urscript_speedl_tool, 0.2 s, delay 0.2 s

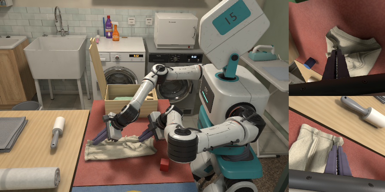R -215 749 840, -65 75 12, -22 -34 91, 3. L 10 746 865, -52 80 30, 31 50 -81, 3. Base. Camera 773, 2 50 87, 100 -3 0

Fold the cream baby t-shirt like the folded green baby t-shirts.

speedl(in_tool([0.000, 0.000, 0.000, 0.00, 0.00, 0.00]), a=5) # right
rq_move(219) # right
speedl(in_tool([-0.002, -0.001, 0.001, 0.00, 0.00, 0.00]), a=5) # left
rq_move(218) # left
set_base([0.000, 0.000, 0.00])
